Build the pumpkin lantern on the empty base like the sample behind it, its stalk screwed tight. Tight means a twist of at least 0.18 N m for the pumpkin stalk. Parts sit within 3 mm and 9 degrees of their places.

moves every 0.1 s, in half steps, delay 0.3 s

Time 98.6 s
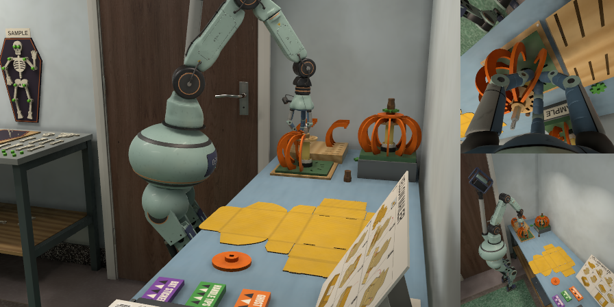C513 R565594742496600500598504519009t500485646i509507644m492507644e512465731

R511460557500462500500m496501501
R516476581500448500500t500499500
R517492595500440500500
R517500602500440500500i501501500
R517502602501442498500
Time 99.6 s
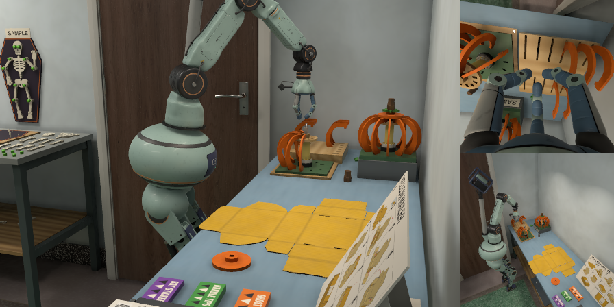C513 R571583774498600497563504578020t500482646i515509646m485509646e512466745

R503526523503486499500
R501518505501496498500
R500506500
hold
hold
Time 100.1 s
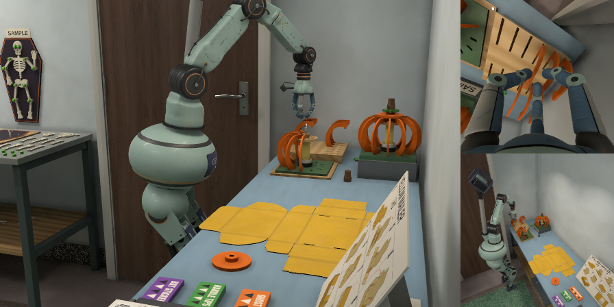C513 R574586792498600496532504595020t500482646i516509646m485509646e517473754

hold
R500514500502500501500
R500528500
R503536499
R502532501
R500520500
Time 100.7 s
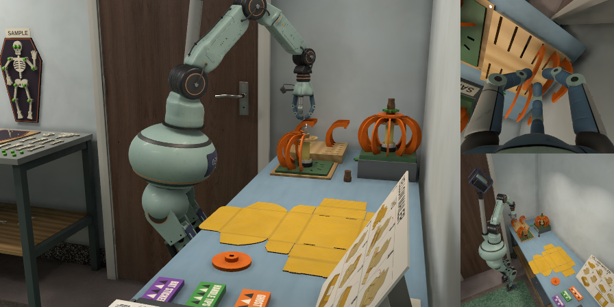C513 R574588792499600497532504595020t500482646i516509646m485509646e517474755

hold
hold
hold
Rt500505500i496498500m503498500
hold
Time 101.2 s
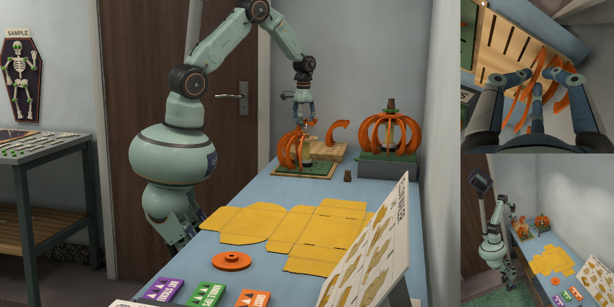C513 R575594792498600497532503595020t500482646i516509646m485509646e520477756

Rt500505500
Rt500505500i496498500m503498500
Ri496498500m503498500
Rt500499500i500499500m503498500
Rt500502499i499498499m501499499
R500498500t500510495i490493494m509494494
